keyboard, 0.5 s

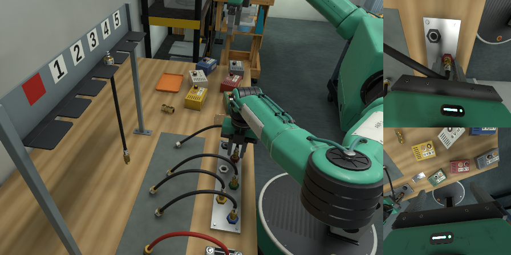R 172 335 999, 0 100 0, 35 0 94, 110. L 167 606 596, 0 100 -1, 96 0 -26, 30. Camera 1450, 2 64 76, 100 -4 0

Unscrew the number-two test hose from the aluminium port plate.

L> q17 x30
